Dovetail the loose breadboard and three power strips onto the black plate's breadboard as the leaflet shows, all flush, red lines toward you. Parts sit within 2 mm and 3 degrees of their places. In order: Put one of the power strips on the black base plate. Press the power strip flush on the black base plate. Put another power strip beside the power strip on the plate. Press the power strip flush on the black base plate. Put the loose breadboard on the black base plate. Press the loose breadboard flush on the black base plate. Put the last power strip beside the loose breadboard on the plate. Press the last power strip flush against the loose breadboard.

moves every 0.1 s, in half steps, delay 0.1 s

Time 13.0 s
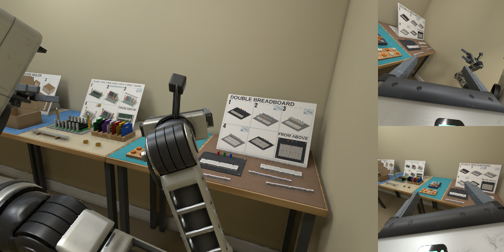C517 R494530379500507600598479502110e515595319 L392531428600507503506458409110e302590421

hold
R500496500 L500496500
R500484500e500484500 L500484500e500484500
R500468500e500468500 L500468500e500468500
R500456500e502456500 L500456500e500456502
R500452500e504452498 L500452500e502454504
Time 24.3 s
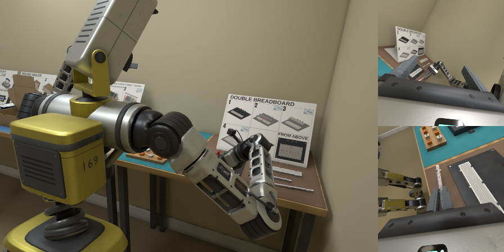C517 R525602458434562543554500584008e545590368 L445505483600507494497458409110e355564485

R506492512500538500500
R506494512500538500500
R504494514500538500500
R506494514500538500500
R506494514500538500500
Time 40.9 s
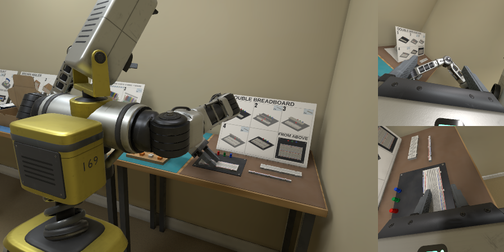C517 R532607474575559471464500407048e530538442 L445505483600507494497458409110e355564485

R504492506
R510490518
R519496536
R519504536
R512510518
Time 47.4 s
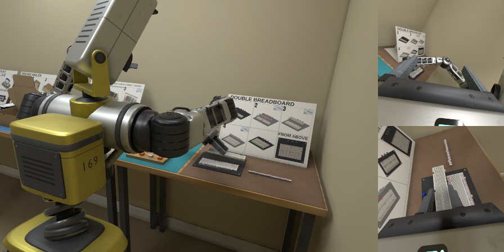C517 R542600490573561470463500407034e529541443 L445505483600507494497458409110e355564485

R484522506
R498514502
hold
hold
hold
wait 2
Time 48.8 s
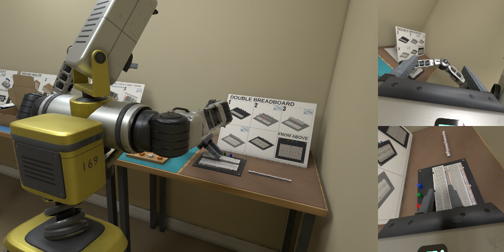C517 R538605490573562471463500407034e525545445 L445505483600507494497458409110e355564485

R502502500
R500504502
R498506504
R500508502498500498500
R498506500498500494500
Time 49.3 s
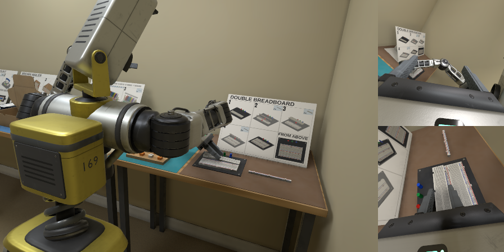C517 R538606491573562471463500407034e525545445 L445505483600507494497458409110e355564485

R498504500498500492500
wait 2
R500498500500500500500
hold
R500500500500500500515
hold
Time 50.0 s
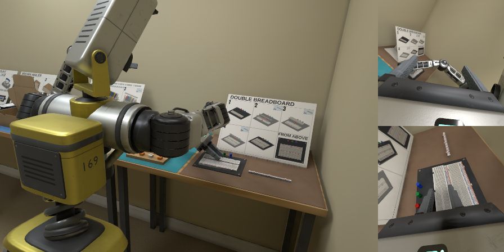C517 R538607491576558470463500407034e523547446 L445505483600507494497458409110e355564485

hold
hold
R500498500
R498494496
R496490488e510484494
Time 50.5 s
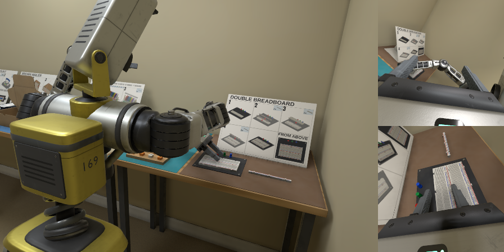C517 R538607491576558471463500407049e523547446 L445505483600507494497458409110e355564485

R493492470e518476492
R491498456e524472489
R495506468498500500500e514484492
R498510488
R498514498
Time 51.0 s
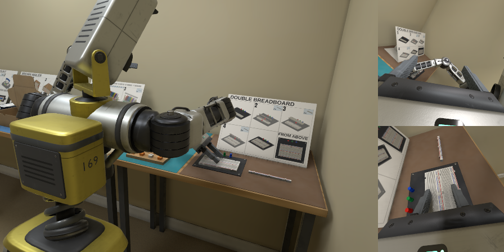C517 R537606483576558471464500407049e528542444 L445505483600507494497458409110e355564485

R500510500
R500506502
hold
hold
R504484498500500502472
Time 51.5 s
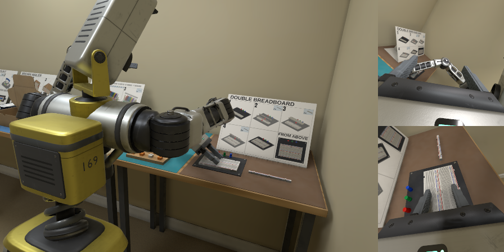C517 R536607483576557470463500407050e527543444 L445505483600507494497458409110e355564485

R514464492
R542454481502502500500
R569462466
R585476458500502502500
R591488454500502502500
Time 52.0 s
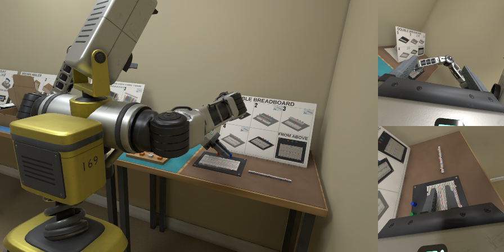C517 R547599478575558470463500407022e535536439 L445505483600507494497458409110e355564485

R593496454500502500500
R593500454500502500500
R591504454500504500500
R589508456e535496451
R575518464e525500463
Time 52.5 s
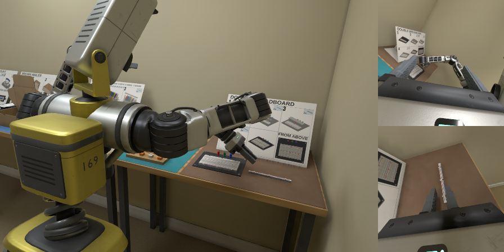C517 R572599465574559468460500408022e549533423 L445505483600507494497458409110e355564485

R557524471
R532526483
R512524492500502500500
R502516500
hold
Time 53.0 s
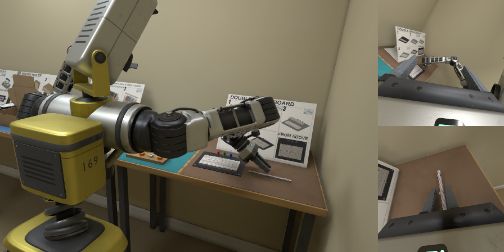C517 R583605460574559467459500409022e554535417 L445505483600507494497458409110e355564485

hold
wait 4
R500510500
R500520500500498500500
R500522500
R500516500
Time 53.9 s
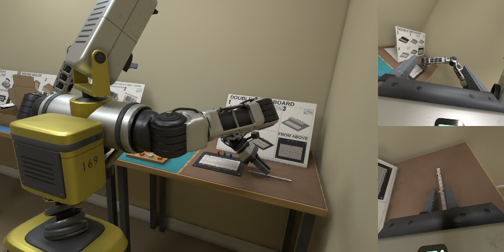C517 R583607460574559468460500408022e553537418 L445505483600507494497458409110e355564485

hold
R502502500
hold
hold
R500500500500500500478
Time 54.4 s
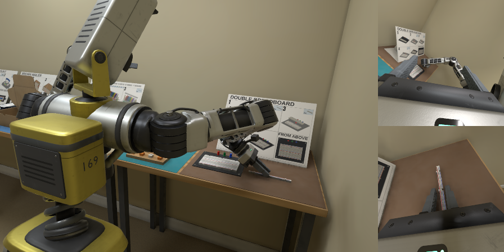C517 R583609460574559468460500408022e553538418 L445505483600507494497458409110e355564485

hold
hold
hold
R500496500
R498480502500496500500
R494464504500490500500
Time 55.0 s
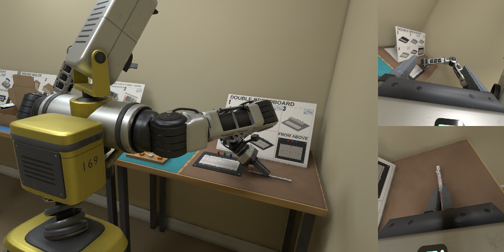C517 R583609460574559468460500408008e553538418 L445505483600507494497458409110e355564485

R492466508500480500500
R490476512500470502500e517492466
R490484512500464502500
R488488512500462500500
R486490516500460500500
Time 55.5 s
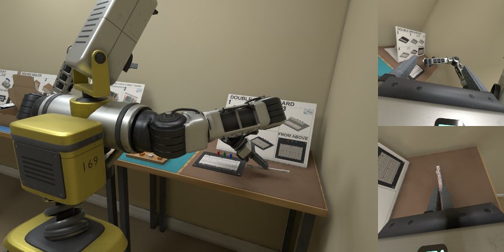C517 R581602463579560485481500402008e557534411 L445505483600507494497458409110e355564485

R486492516500462500500e517504458
R486494516500462500500e517508456
R486496516500462502500
R484494516500462502500
R484496516500462500500
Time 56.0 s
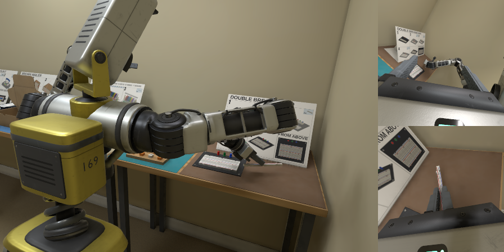C517 R577599467579560514517500401008e560534401 L445505483600507493497458409110e355564485

R484498516500462500500e511516456
R484498516500462500500e511516452
R484498516500462502500e507504458
R484498518500462502500e507508454
R484498516500462500500e505520454
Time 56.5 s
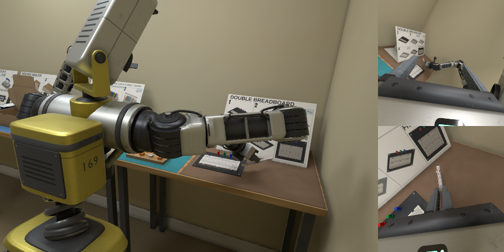C517 R572598471569560541551500414008e563535389 L445505483600507493497458409110e355564485

R484500514500462500500
R482500516500462502500
R482498516500462502500
R484500516500460500500
R484500516500460500500
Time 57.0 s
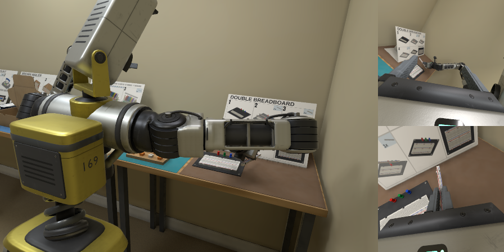C517 R567598475550561562578500437008e564539378 L445505483600507494497458409110e355564485

R484500516498462500500e501510470
R482500516498462500500e499512476
R482502514500462502500
R482500514500462502500
R482500514498462500500
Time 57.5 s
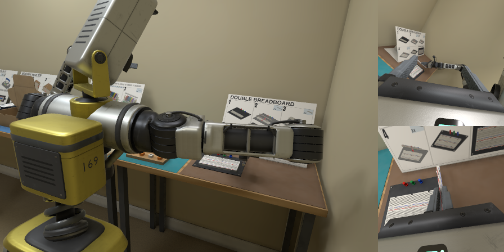C517 R563598479524561575595500469008e563541371 L445505483600507494497458409110e355564485

R482502516498462500500
R484500516500462500500
R484500514500464500500e502496510
R484500512500466498500e502506510
R484502510500468500500e502512512
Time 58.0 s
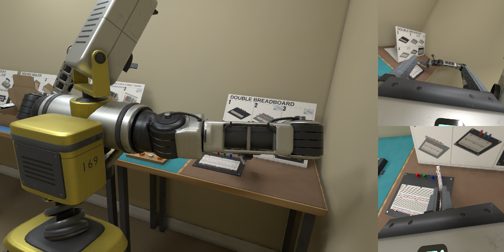C517 R558598483497562579600500503008e563539372 L445505483600507494497458409110e355564485

R484500512500466500500e504514516
R482500514498464500500e504514522
R480500514500462500500
R480500514500460500500
R480500514500460500500
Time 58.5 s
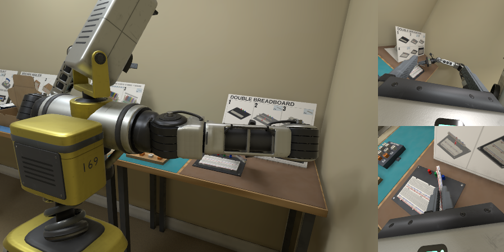C517 R554598487473562573594500534008e564543378 L445505483600507494497458409110e355564485

R480500514500460500500
R482502512500462500500
R484502512500462498500
R484504514500462498500
R482504514500462500500
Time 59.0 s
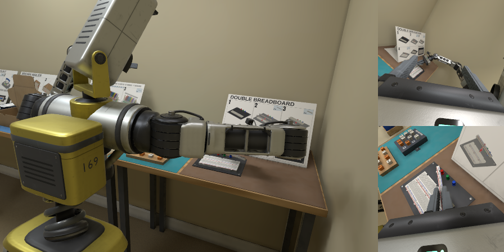C517 R549599490449563559575500566008e563546389 L445505483600507494497458409110e355564485

R482506512500462500500
R484504512500462498500
R484506512500464498500
R484508512500468500500
R486514510498474500500
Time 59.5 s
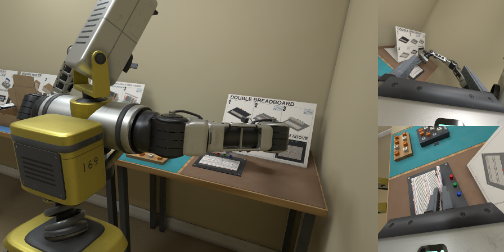C517 R544600494432563537548500588008e559550406 L445505483600507494497458409110e355564485

R490520508498486498500
R494520504500494498500
R500512502
hold
R500500500
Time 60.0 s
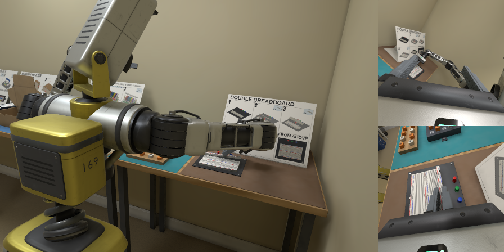C517 R542604495428563528536500593008e554552415 L445505483600507494497458409110e355564485

hold
R500500500
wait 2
R502502502500500502500
R504504504
R502504500500502502500
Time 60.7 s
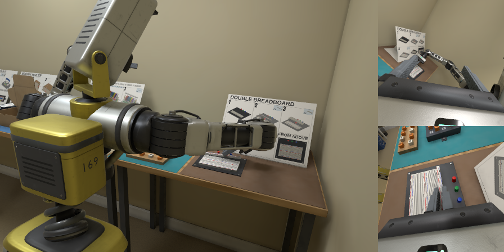C517 R542604495428563528536500593008e554553416 L445505483600507494497458409110e355564485

R500504496
R498504498
hold
R498504502
R502504502
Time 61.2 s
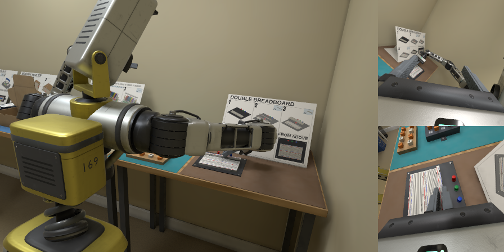C517 R542605495427563528537500593008e554553416 L445505483600507494497458409110e355564485

R502506502
R500508500502500502500
R500506500502500506500
R500504500502500506500
R498502498502500504500
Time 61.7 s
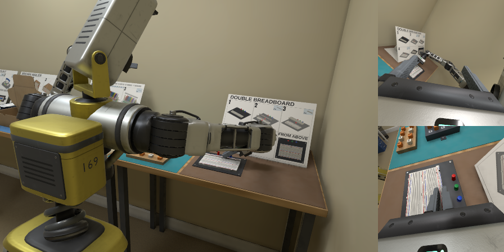C517 R542607496426561529537500593008e553555417 L445505483600507494497458409110e355564485

R498502496
hold
hold
hold
R500500500500500502514
hold
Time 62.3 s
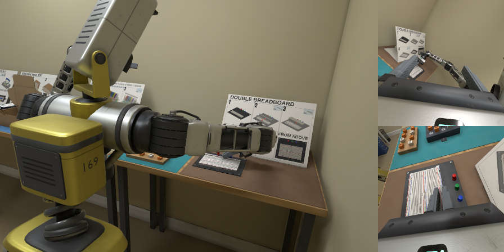C517 R542607495425559530537500593008e553556416 L445505483600507494497458409110e355564485

hold
hold
R500496498
R498492498
R494490492
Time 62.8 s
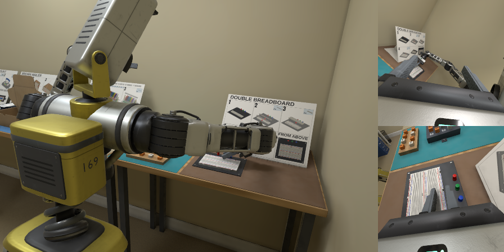C517 R542606495424558529537501593022e553556416 L445505483600507494497458409110e355564485

R486494484
R486502484
R494510492
R500514498
R500510500
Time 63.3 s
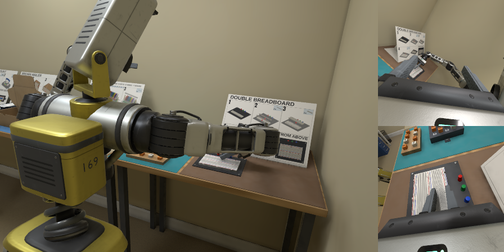C517 R540607492425559530537501593022e556555411 L445505483600507494497458409110e355564485

R500506500
R500506500500500498500
hold
hold
R502486496500500500540
R506464492500500500540e510474488
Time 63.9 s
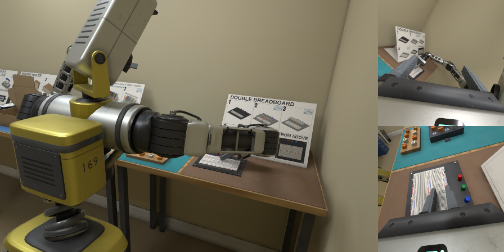C517 R539607492425558530537500593022e556555411 L445505483600507494497458409110e355564485

R516438484500500500540
R527428473500500500540
R535430465500500500540
R537436461500500500513
R531450467
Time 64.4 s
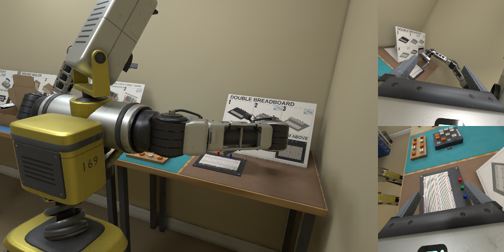C517 R545592487425559530537500593106e559548404 L445505483600507494497458409110e355564485

R523466474
R512482488
R504494496
hold
hold
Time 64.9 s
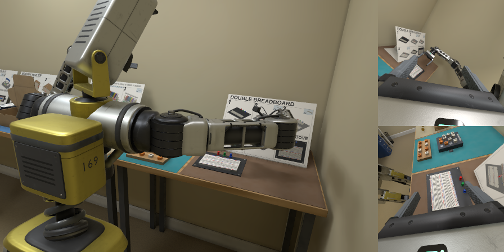C517 R550584481425559530537500593110e561544399 L445505483600507494497458409110e355564485

hold
hold
hold
hold
hold
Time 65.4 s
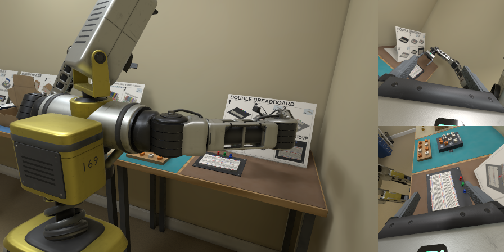C517 R550584481425559530537500593110e561544399 L445505483600507494497458409110e355564485

hold
hold
hold
hold
hold
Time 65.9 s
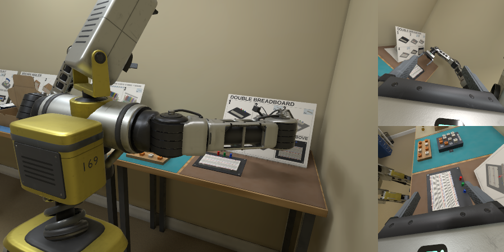C517 R550584481425559530537500593110e561544399 L445505483600507494497458409110e355564485

done
